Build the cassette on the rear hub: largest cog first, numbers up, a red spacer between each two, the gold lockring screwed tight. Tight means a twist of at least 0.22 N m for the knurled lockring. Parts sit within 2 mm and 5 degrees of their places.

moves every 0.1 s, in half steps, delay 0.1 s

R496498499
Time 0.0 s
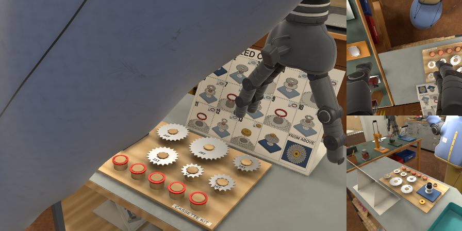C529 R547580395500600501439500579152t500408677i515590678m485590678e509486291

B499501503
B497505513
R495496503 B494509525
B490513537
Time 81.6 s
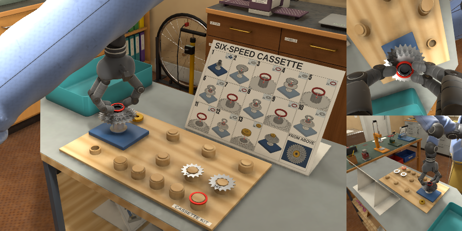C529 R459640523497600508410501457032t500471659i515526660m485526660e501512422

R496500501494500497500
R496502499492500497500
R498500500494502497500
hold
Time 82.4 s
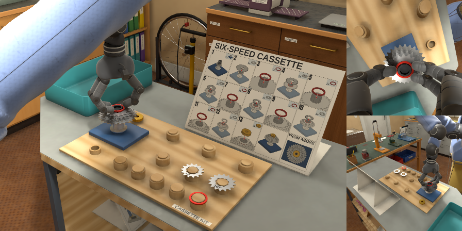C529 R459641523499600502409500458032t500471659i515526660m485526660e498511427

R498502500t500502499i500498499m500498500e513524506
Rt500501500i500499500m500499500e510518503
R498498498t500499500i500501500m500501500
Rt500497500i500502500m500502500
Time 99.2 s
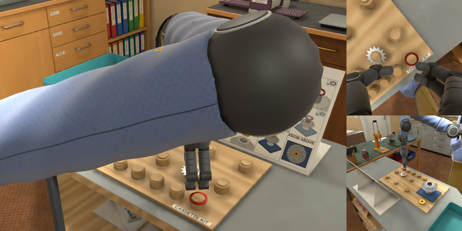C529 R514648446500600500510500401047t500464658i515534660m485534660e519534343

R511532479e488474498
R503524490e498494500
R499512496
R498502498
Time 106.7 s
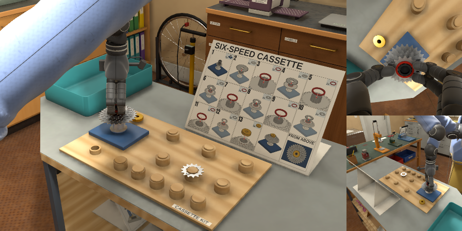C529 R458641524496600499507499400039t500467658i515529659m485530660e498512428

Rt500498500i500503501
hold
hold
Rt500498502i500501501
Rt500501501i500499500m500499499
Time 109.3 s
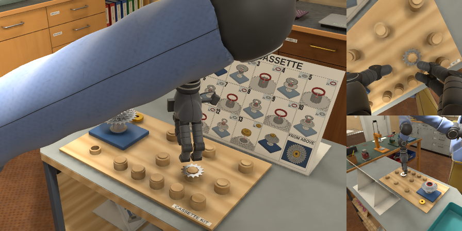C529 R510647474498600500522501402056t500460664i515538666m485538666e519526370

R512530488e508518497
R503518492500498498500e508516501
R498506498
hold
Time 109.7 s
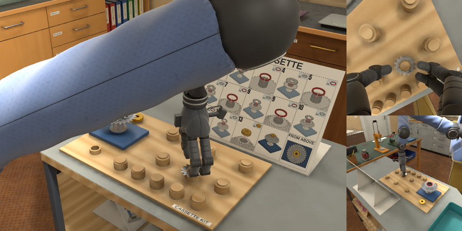C529 R514654470500600500525500403056t500460664i515538666m485538666e520528369

hold
hold
R498508498
R498520498
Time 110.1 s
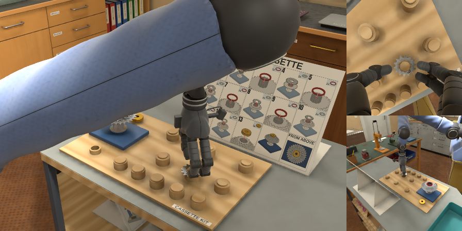C529 R514655470500600500525500403056t500460664i515538666m485538666e520528369

R498522498
R498514500
R498504500
hold
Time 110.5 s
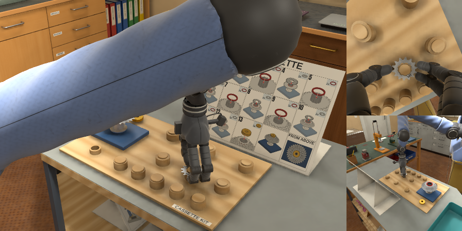C529 R514659470500600500525500403056t500460664i515538666m485538666e521530370

Rt500503497i500496494m500496494
Rt500506494i500495494m500495494
Rt500504497i500495496
Rt500501501i500501502m500501502
R498498498t500501503i500500503m500501503
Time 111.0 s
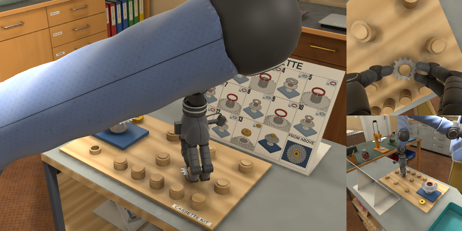C529 R514659470500600500525500403048t500463660i515534660m485534660e521530370

Rm500500503
Rt500503499i500497499m500497499
Rt500503498i500497498
hold
hold
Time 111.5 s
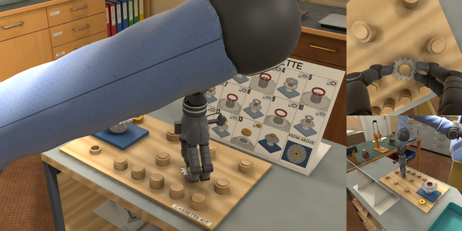C529 R514659470500600500525500403048t500463662i515534662m485534662e521530370

R498494498m500499499
R498486500
R496474499500500502500t500502499i500499499m500499499
R491460505i500499499m500499499
R479446517t500502499
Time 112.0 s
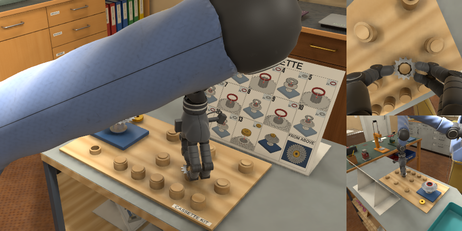C529 R514657470499600500525500403046t500465661i515533661m485533661e520529369

R463436531498500502500t500502499i500498499m500499499
R449436545t500503498m500498499
R437444560500498502500
R430454565499498504500
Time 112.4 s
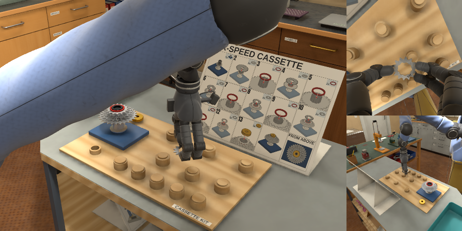C529 R507645477499600499525500403046t500465660i515533661m485533661e516520375

R426462566
R424470568
R424476570501500504500
R423480572
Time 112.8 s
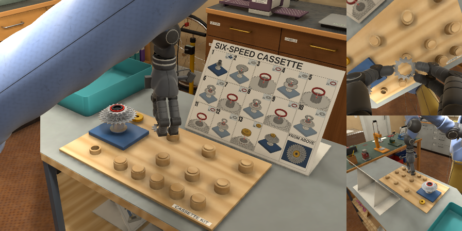C529 R494637490497600499526499403046t500465660i515533661m485533661e509510391

R423482572501500504500
R424488570e475494575
R424492570501500504500
R430498567e482510572
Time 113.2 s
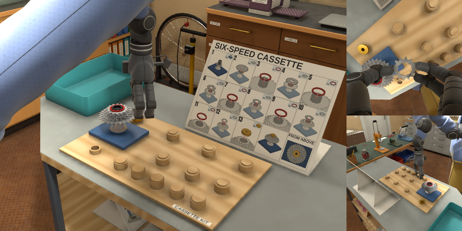C529 R475634507496600498526499403046t500465660i515533661m485533661e501505408

R437504558e497530564
R449508545501500504500e503534553
R463512535e498524542
R475512521
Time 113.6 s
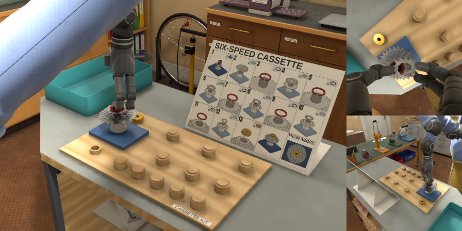C529 R462635520494600498526499403046t500465660i515533661m485533661e498508423

R484510510
R494504503
hold
hold
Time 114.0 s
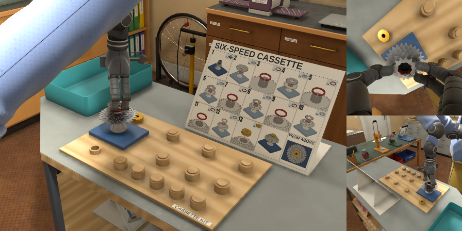C529 R458638523493600498526500403046t500465660i515533661m485533661e497509427

hold
R498500498502498502500
R498504498
R498506498
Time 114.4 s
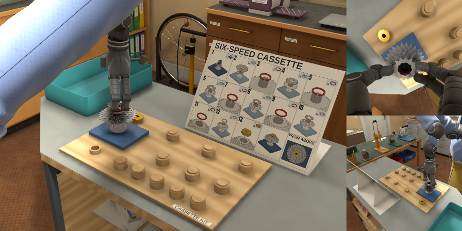C529 R458638524492600499527501404046t500465660i515533661m485533661e497510426

R498504500
R496500499
R494498497
R494498497503500496500
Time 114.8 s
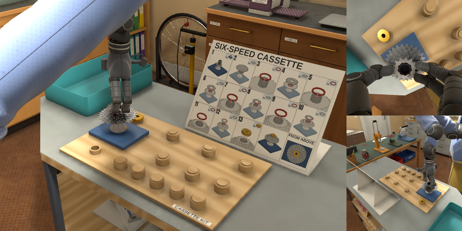C529 R458639524492600499527501404046t500465660i515533661m485533661e498511427

R494498497503500494500
R496498497503500490500e501506508
R496500497501500490500
R496500497501500494500e503510508
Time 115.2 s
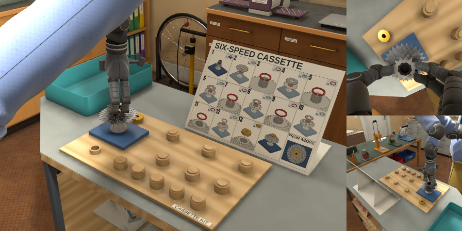C529 R458639523496600501527502404046t500465660i515533661m485533661e497510427

hold
hold
hold
hold
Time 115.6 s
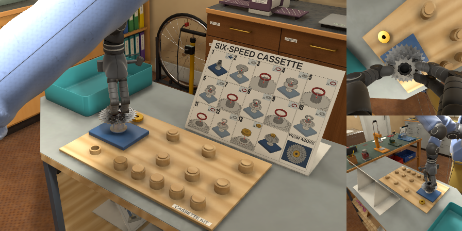C529 R458640523498600501527501404046t500465660i515533660m485533661e497511428

Rt500502498i500498499
Rt500501500i500499500m500499500
Rt500499501i500501500m500501500
R496492499t500498503i500503501m500503501
R496488499t500499502i500501500m500501500
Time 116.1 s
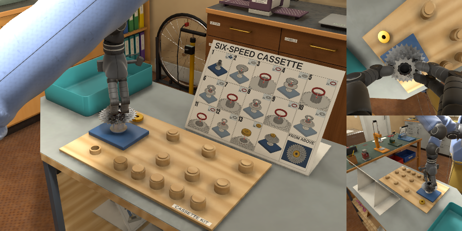C529 R458640523498600501527501404047t500464660i515534660m485534661e497511428

R498486498i500502501m500502501
R498486498t500498504i500504505m500504505
hold
Rt500498503i500503505m500503505
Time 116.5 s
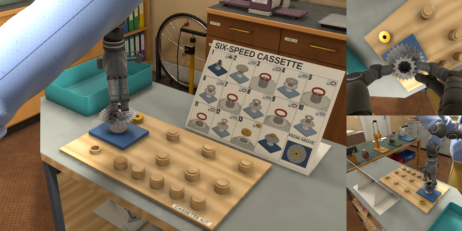C529 R458637523498600501527501404053t500462664i515538664m485538664e497510427

Rt500497501
Rt500498501i500500501m500500501
R498496498500498500500t500499500
R498490500500492500500e506508501
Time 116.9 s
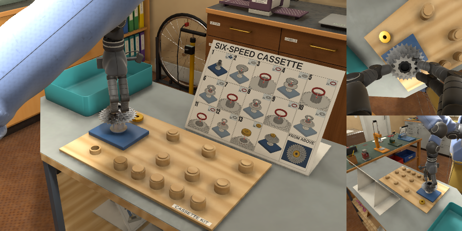C529 R458638523498600501527501404058t500459666i515540667m485540667e497510427

R501482504500484500500t500502497i500495494m500496494e508510503
R508480517500476498500t500505493i500495493m500495493e501506510
R514482530500468498500t500504496i500500501m500500501e499512520
R522494547500464498500t500503499i500500502m500499502e499526534
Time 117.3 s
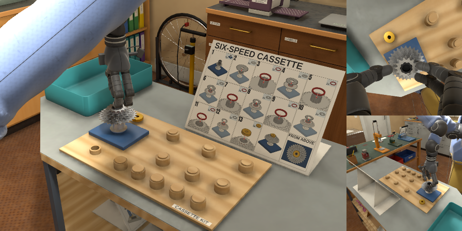C529 R460635526499600501540501409049t500463662i515535662m485535662e497510428

R530510559500466500500t500501498i500498498m500498498e492524545
R532530561500466500500t500499502i500498498m500499498e485520552
R530542557502464498500t500500502i500498498m500498498e484522554
R524552546502464498500t500500498i500500498m500500498e487526551
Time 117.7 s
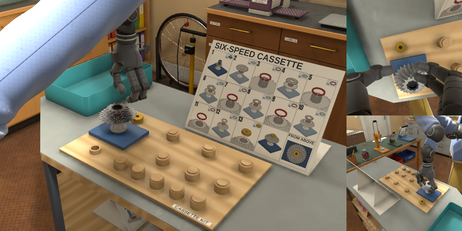C529 R466639539498600500563501423048t500464662i515534662m485535662e495514436

R517556535502466498500t500501499i500500499m500500499e490528545
R511554522502466498500t500500497i500500498m500500498e493526535
R509550511502466498500t500501499i500500499m500499500e496524528
R501540506502464498500t500499499i500501500m500501500e499520522
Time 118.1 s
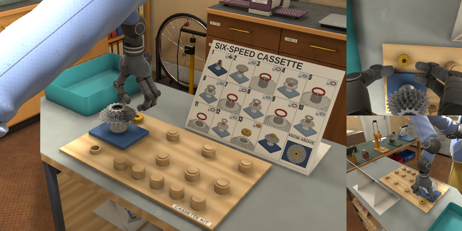C529 R470651546499600500581500442047t500465659i515534660m485534660e492519446

R500530502502466498500t500500499i500501500m500501500e508526515
R498520500502474500500e515530508
R498514498500484500500e515530506
hold
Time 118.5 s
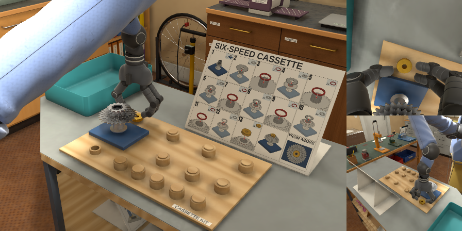C529 R471658547500600500592500461047t500465658i515534660m485535660e493523449

hold
hold
Rm500499500
hold
R498502498
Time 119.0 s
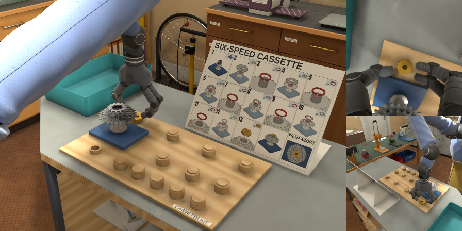C529 R471658547500600500593500462047t500465658i515534660m485535660e494524449

R498512498
R498518498
R498518500
R498514500
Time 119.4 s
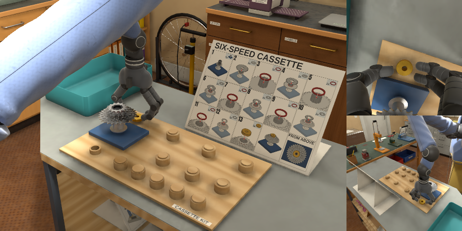C529 R471661547500600500593500462047t500465658i515534660m485534660e494525450

R498508498
R496502497
hold
hold
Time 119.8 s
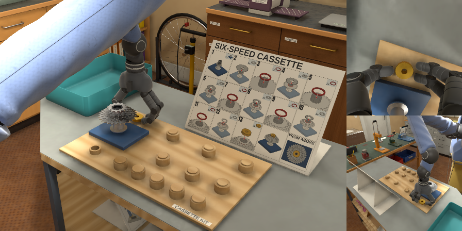C529 R471664547500600500593500462047t500465658i515534660m485534660e494527451

Rt500503500i500496500m500496500
Rt500511500i500489500m500489500
Rt500502500i500497500m500497500
Rt500502500i500498500m500498500
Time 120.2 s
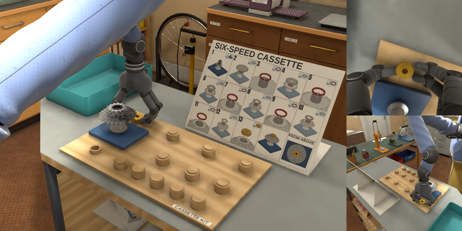C529 R471664547500600500593500462035t500471658i515529660m485528661e494527451

Ri500499499m500499499
Rt500504499i500496499m500496499
Rt500505498i500495498m500494498
Rt500505498m500495498
Rt500506498i500495499m500495498
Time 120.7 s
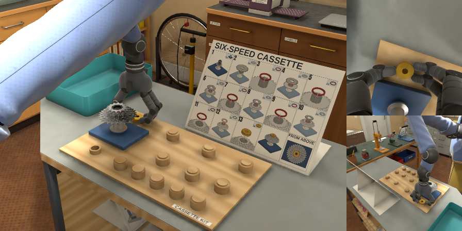C529 R471664547500600500593500462034t500471658i515528660m485527660e494527451

Ri500495499
hold
hold
R498492500500490500500
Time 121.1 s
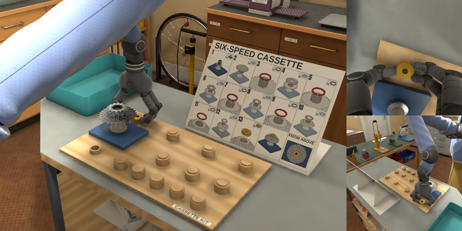C529 R471664547500600500593500462033t500471658i515527660m485526660e494527451

R498486500500482500500
R498476498500474500500
R496464497500466500500e493482493
R495444495502462498500e492474487
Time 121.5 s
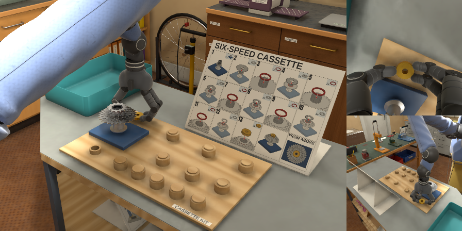C529 R471661547500600500596500474033t500471658i515527660m485526660e493524450

R493428489500464498500e501478478
R489412480500464500500e506478469
R482410469500464500500e503466462
R473418450498464500500e500458454
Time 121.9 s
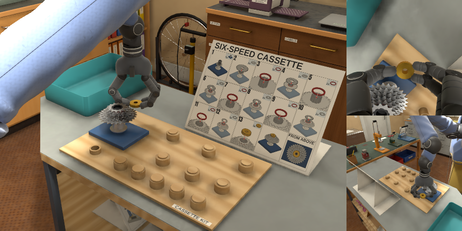C529 R470647545500600501600500501033t500471658i515527660m485526660e493518444

R464434436498462500500
R463462430498462500500
R463482434498464500500
R469502445498464500500
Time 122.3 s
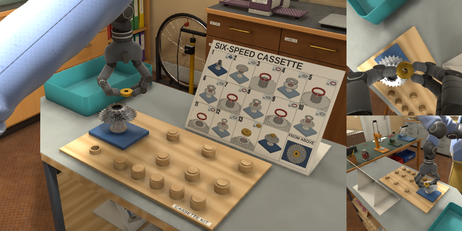C529 R463634532501600502596499529033t500471658i515527660m485526660e493509432

R476512458498466500500e512504484
R484514473498474500500
R490512484498482502500
hold
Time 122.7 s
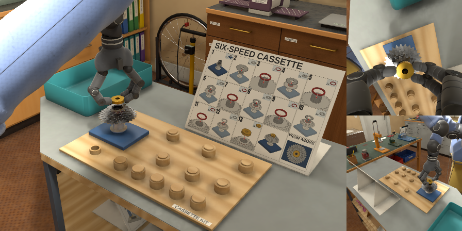C529 R458636523501600501586498551033t500471658i515527660m485526660e495507427

hold
R498496498500500500500
hold
hold
R498504500
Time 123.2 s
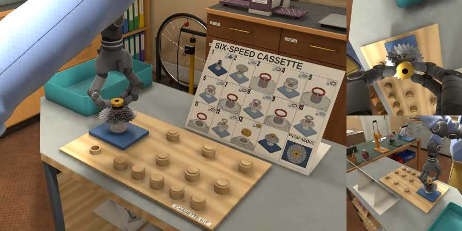C529 R458637522501600501584499555033t500471658i515527660m485526660e495508427

R498508500498500502500
R498508500
R498504500500500500500
hold
